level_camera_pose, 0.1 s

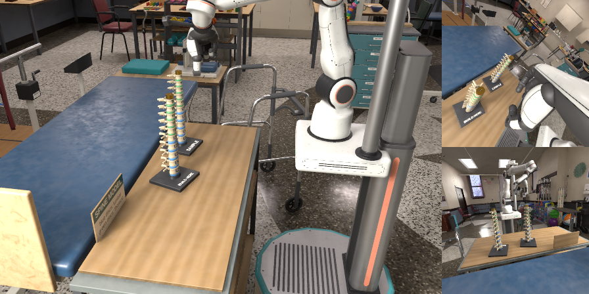R -87 443 1370, -1 100 -1, -7 1 100, 24, tips 24 35 155, 24 98 157, 8 62 105, -14 57 94, -31 56 85. Base. Camera 903, 0 48 88, 100 0 0
R478611592499600499493501600024t500500500i500500500m500500500r500500500l500500500 B500500500

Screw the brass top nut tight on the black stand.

R485611592501600499493501600024l501500499
